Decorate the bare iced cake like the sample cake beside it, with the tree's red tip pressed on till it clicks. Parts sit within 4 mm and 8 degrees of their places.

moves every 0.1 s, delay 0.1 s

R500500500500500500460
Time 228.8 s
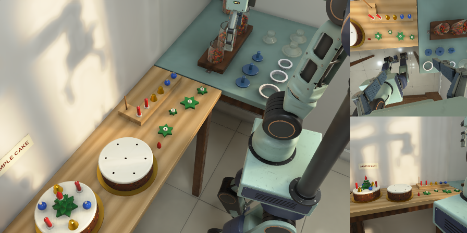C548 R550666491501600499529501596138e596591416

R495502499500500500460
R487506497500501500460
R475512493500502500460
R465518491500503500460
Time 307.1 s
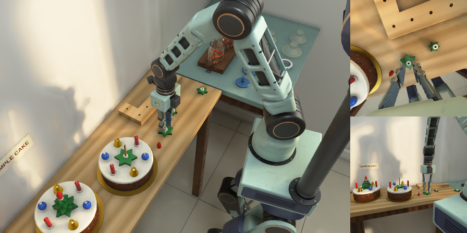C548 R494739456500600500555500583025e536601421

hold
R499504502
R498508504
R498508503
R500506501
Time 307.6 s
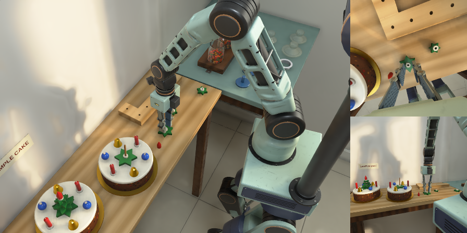C548 R493742457500600500555500583025e534602421

hold
R500502500
hold
R500500500500500500488
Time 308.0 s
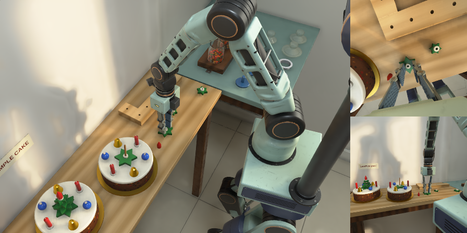C548 R493743458500600500555500583025e533602422

hold
hold
hold
hold
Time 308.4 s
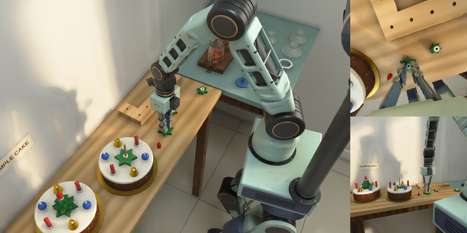C548 R493743458500600500555500583015e533602422

hold
R500500500500500500497
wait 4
R499490499500499500500
R498479497500498500500
R494467491500497500500
R488459485500496500500
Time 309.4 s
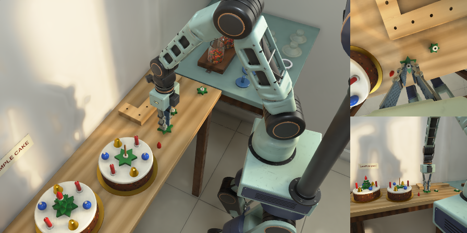C548 R493737456500600500553500585015e536600421

R482457477500495500500
R479460472500495500500
R475464468500496500500
R473467465499495500500
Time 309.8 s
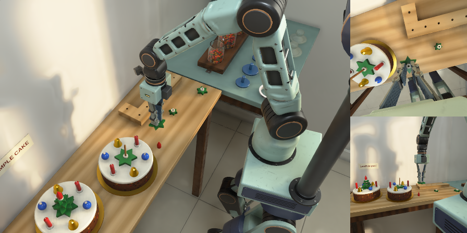C548 R485718446499600501548500588015e547595416

R472472462499495499500
R471476461500495500500
R470481461500496500500
R472487463499496500500
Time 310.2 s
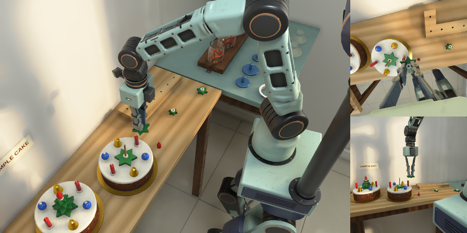C548 R473706430500600501541499591015e549595412

R475494468499497500500
R481500474499497500500
R488504484
R495507493
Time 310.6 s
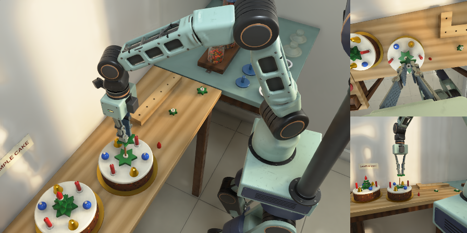C548 R463704416501600500537500593015e543597407

R498505497500500501500
hold
R500501500
hold
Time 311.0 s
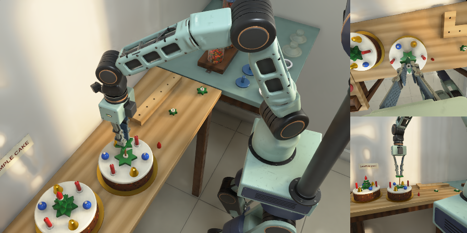C548 R462706415500600500537500593015e541598406

hold
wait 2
R499501499
R499503499
R500505499
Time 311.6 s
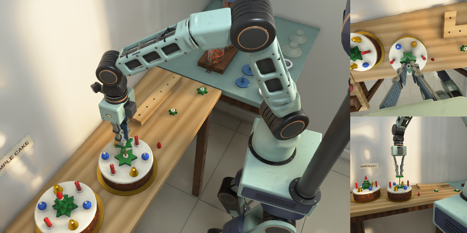C548 R462707415500600500537500593015e541598406

R501505500
R500505500
R500505500
hold
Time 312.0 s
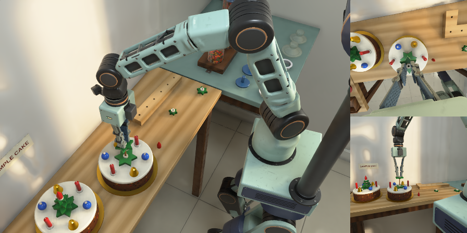C548 R462709415500600500537500593015e540599406

hold
hold
R499508500
R499517500
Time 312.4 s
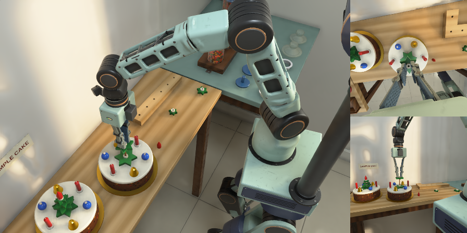C548 R462710415500600500537500593015e540599406

R499524500e488507494
R499526500
R499521499
R499514500
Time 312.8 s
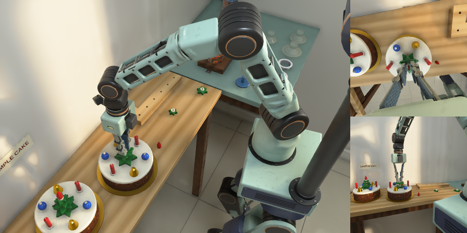C548 R461720415500600500537500593015e535601404

R499506500
R500502500
hold
hold
R500500500500500500509
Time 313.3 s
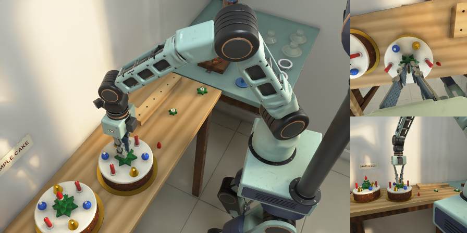C548 R461722415500600500537500593015e533603404

hold
hold
R500500500
hold
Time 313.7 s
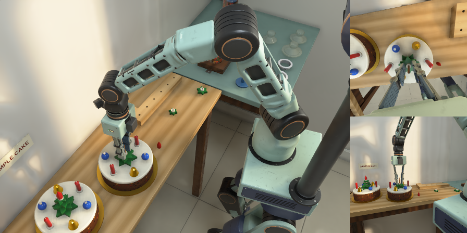C548 R461722415500600500537500593024e533603404

hold
R500490500
R500478500
R500464500
R502457503
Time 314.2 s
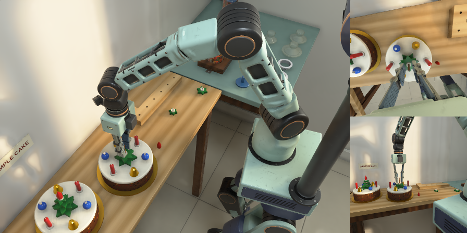C548 R461718415500600500537500593024e536601404

R512467516500501500500
R523486531500502500500
R529500539500503499500
R531508542500504499500
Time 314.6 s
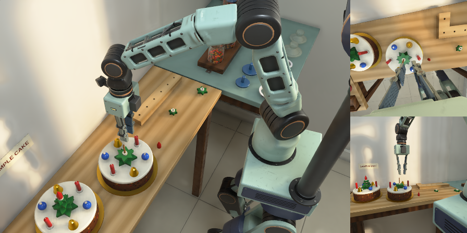C548 R466705422499600500538500592024e545596408

R532512543500504499500
R531512542500504500500
R531513542501505500500
R531514541501505499500
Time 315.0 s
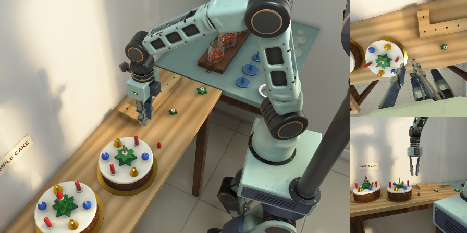C548 R480709440499600499544501590024e551594414

R530514541501505499500
R530515542501506500500
R530515541500506500500
R531515541500505500500
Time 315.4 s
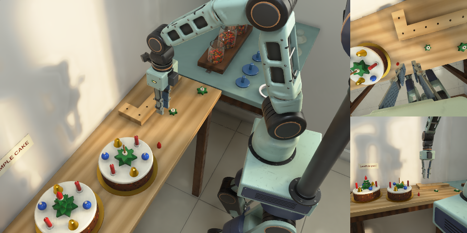C548 R493715459500600500551500586024e553593419

R531516542501505499500
R531517541501505499500
R530516540501505500500e486507515
R530517540501505500500e485508518
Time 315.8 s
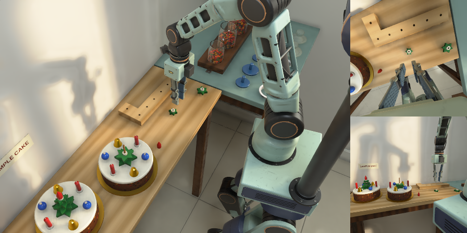C548 R507722477500600499557500582024e549595425

R529517540500505500500
R529518541500505500500
R529519539501504499500
R527518535501504499500
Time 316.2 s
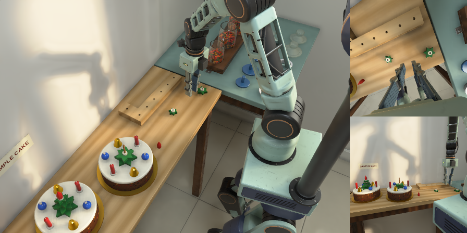C548 R520730495499600499563501577024e543599436

R523516530501504500500
R517514524501503500500
R511511515
R505508508
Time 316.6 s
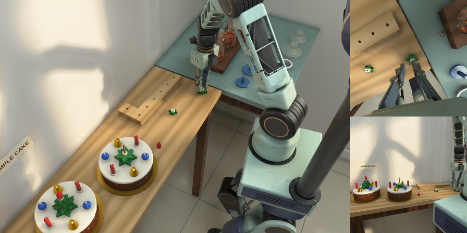C548 R530737508500600499567500574024e540605447

R503504503
R501501501
hold
hold
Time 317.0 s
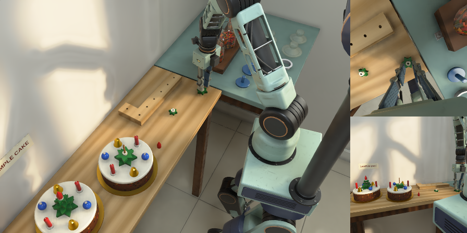C548 R531739511500600500567500574024e540606450

hold
R499504502
R498508503
R498508502
R499505501
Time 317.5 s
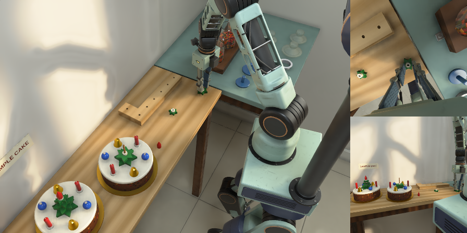C548 R531742511500600500567500574024e539607451

R500503500
hold
hold
R500500500500500500489
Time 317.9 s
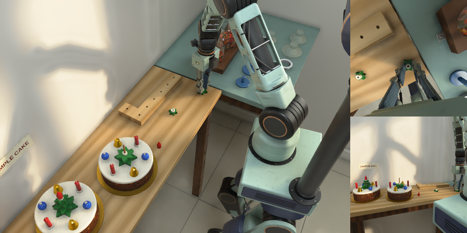C548 R531743511500600500567500574024e538608452

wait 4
R500500500500500500496
hold
hold
R496493495500499500500
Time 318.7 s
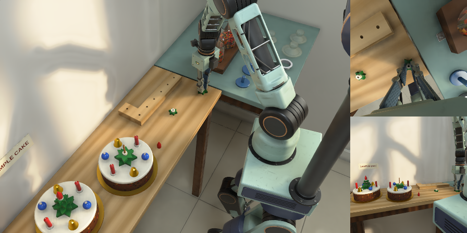C548 R531743511500600500567500574015e538608452

R491486488500498500500
R484481477500497500500
R477479468500496500500
R473479464500496500500
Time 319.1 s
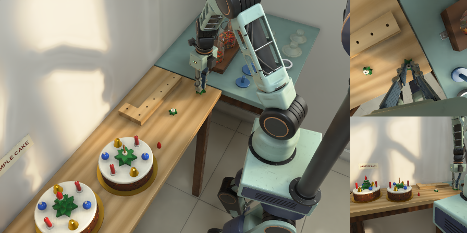C548 R527738506500600500565500576015e540604446

R472480462499495500500
R471481461499495500500
R470481460499495500500
R471482460499495500500
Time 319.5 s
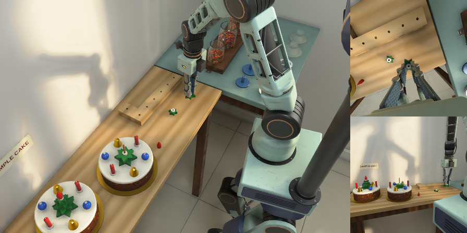C548 R515729490500600500560500580015e544598432

R471483461499494500500
R471484461500494500500
R471484460500494500500
R471484460499494501500
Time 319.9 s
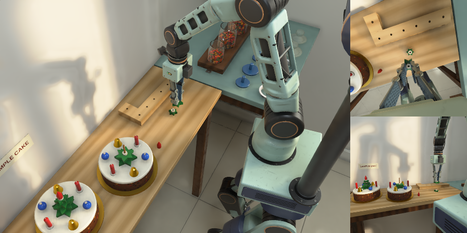C548 R502721472500600501553499585015e549595423

R470484459499494501500e503498485
R471486461499495500500e500500486
R470486460499495500500
R470487460499495500500
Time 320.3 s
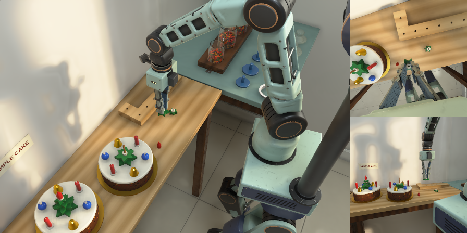C548 R489714454500600500546500589015e551594417

R470487459500495500500
R470488459500495500500
R470488459499495501500
R472490461499496501500
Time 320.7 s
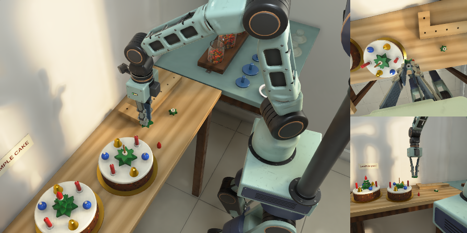C548 R476708436501600501539499592015e549595412

R473493463499496500500
R476497468499496500500
R482500476500497500500
R489502484
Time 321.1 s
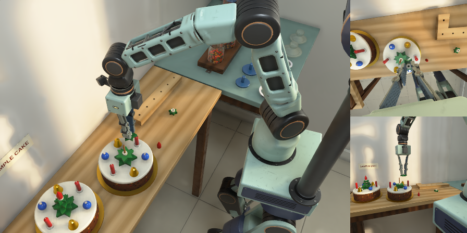C548 R465705420501600500533500594015e543597408

R494504492
R497504497
hold
hold
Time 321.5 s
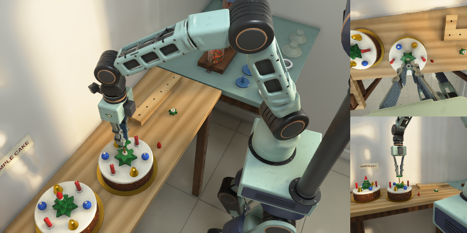C548 R461707416500600500532499595015e540599406

hold
hold
R500501500
R500501498
R500502498
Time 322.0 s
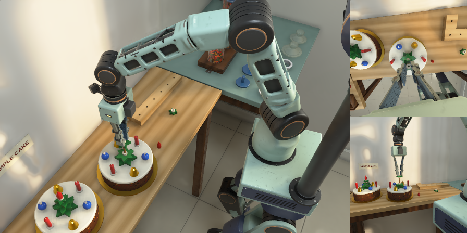C548 R461707416500600500532500595015e540599406

R500504499
R500506500
R500506500
R500504500
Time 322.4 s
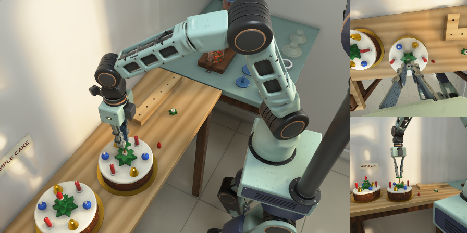C548 R461709415500600500532500595015e540599406

hold
hold
R500501500
R500506500
R500512500
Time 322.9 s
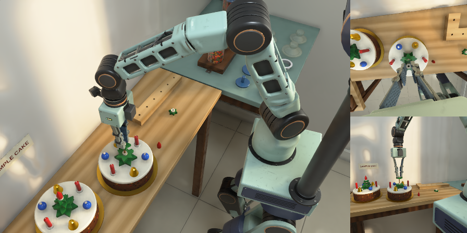C548 R461710415500600500532500595015e539599405

R500516499
R500517499
R500514500
R500510500
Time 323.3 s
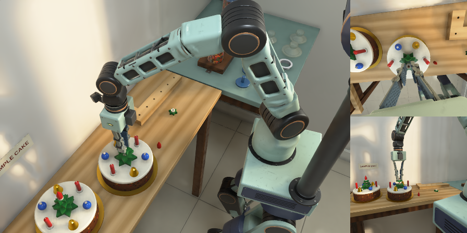C548 R461716415500600500532499595015e536601405

R500505500
hold
hold
R500500500500500500510
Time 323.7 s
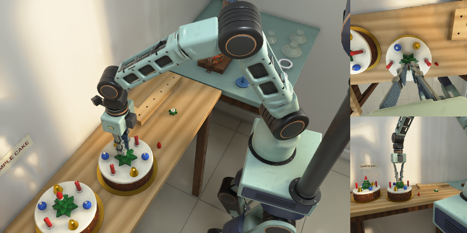C548 R461718415500600500532500595015e535601405

R500500500500500500509
hold
hold
hold
